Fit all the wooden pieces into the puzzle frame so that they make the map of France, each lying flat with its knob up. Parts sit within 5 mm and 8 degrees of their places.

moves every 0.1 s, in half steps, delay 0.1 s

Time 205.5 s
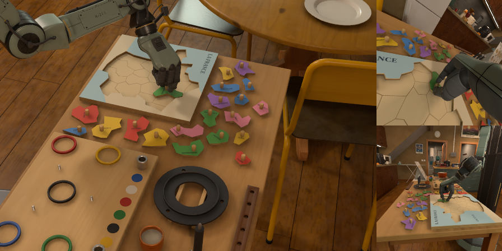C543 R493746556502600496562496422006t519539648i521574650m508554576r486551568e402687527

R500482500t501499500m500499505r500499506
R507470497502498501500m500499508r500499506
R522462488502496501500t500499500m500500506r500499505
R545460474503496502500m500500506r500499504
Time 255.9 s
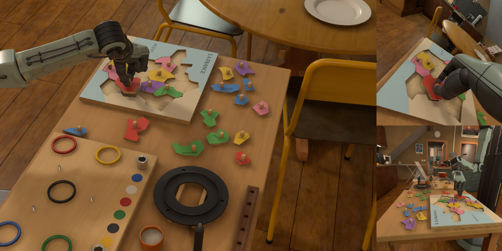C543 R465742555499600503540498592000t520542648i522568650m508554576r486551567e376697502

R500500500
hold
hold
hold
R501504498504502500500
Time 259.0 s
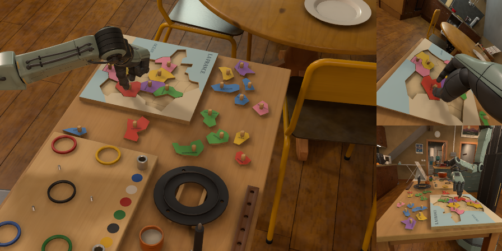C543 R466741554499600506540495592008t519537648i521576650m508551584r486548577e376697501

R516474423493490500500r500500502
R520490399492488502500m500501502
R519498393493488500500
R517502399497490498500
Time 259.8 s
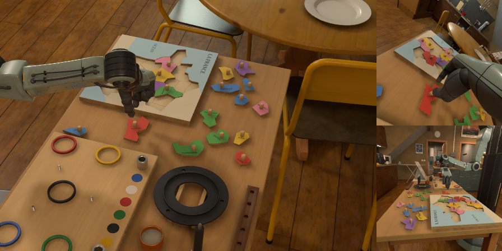C543 R472739517500600501526499597008t519537648i521576650m508552589r486548580e385696496

R502520489497498501500
R501514498
hold
hold
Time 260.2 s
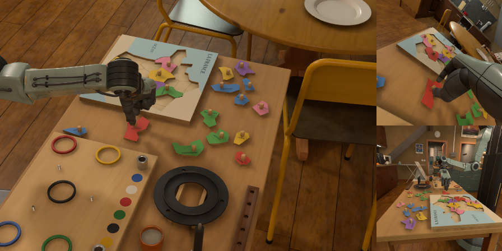C543 R473742516500600500525500597008t519537648i521576650m508552589r486548580e386696496

hold
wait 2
R498508499
R498518499
R500522500
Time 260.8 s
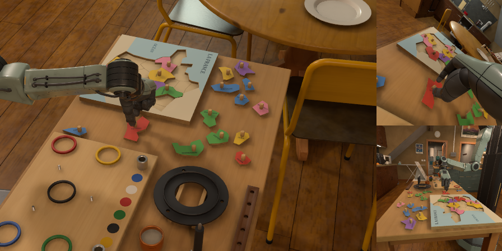C543 R472744516500600500525500597008t519537648i521576650m508552589r486548580e385696496

R501520498i500498500
R500514500t500503501i500495500
R500508500i500495500
R500504500t500504500i501494500
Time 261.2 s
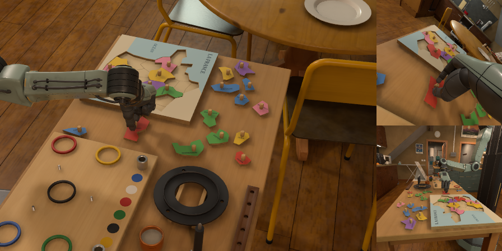C543 R472747516500600500525500597004t519538649i521572650m508552589r486548580e385696496

Rt500506500i501494500
Ri501494500
Rt500501499i500497499
R500498500t501505498i501494498m500500499r500500499
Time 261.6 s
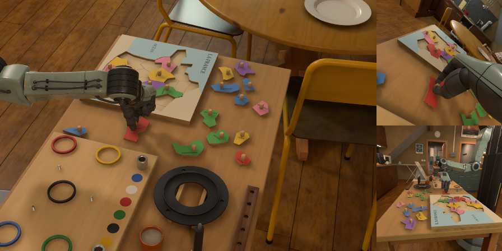C543 R472748516500600500525500597000t519541649i522568651m508552589r486548580e385696496

R500488500t501509496i501491496m500500496r500500496
R502474501500502500500t501511497i502490497
R500462507501514498500t501511497m500500496r500500496
R498458518503528499500i502490497m500500496r500500497
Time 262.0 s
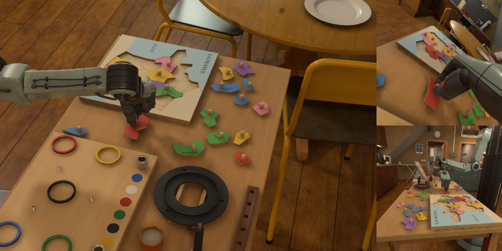C543 R473742517501600500530500596000t519542648i522568651m508552585r486548576e384696496

R493466541503540499500i501489496m500500496r500500497
R493476562501550498500m500500496r500501497
R492486571501554498500
R494494572502552497500m500500496r500501497
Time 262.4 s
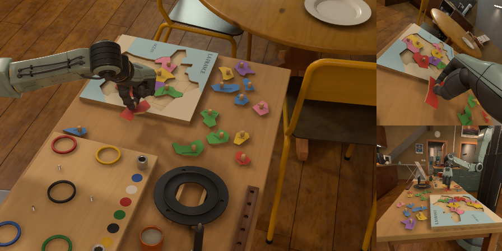C543 R471736529501600501561499579000t519542648i522567650m508552580r486549572e372698499

R494500568502548497500
R493502562501544498500m500501497r500501497
R494500561501542498500
R495500559501540498500
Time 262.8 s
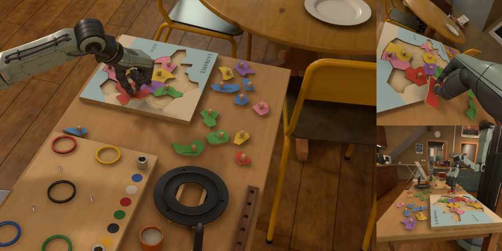C543 R470736541502600501583498556000t519542648i522567650m508553576r486550569e366698499

R495500559501540498500r500501499
R495500559500542500500
R494500561500542500500
R495500563500544500500
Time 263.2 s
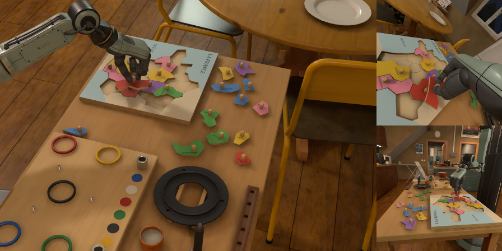C543 R469736556503600500597497523000t519542648i522567650m508554576r486551567e368698501

R496502566500546500500
R496500569500550500500
R495498575500554500500
R494498579500556500500
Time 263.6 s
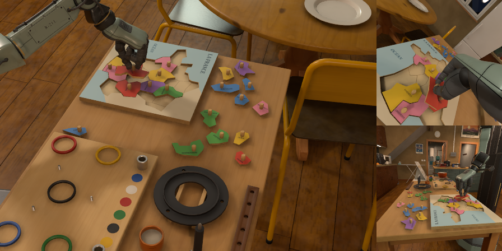C543 R468737571503600498599497485000t519542648i522567650m508554576r486551567e377696512

R494500579500554500500
R495502575500552500500
R495506563502546501500
R496510550502538501500
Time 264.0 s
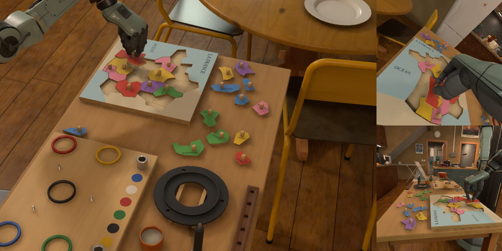C543 R467737588502600498585497448000t519542648i522567650m508554576r486551567e388690531

R499514531499528502500
R499516516499518502500
R498516506502508501500
R499514502
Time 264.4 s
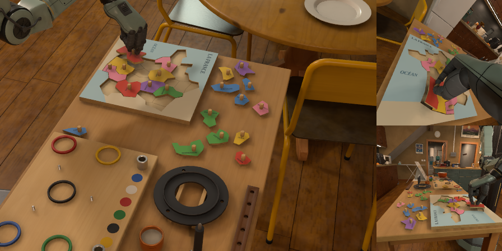C543 R466741593501600497576497435000t519542648i522567650m508554576r486551567e392685539

R501508498
R501502498
hold
hold
Rt503510497
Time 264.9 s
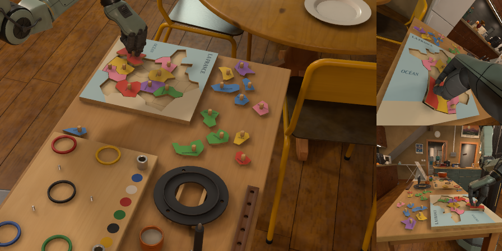C543 R466742593501600497576497435000t519542648i522567650m508554576r486551567e391686539

hold
hold
R500504500498502496500
R500506500496502495500
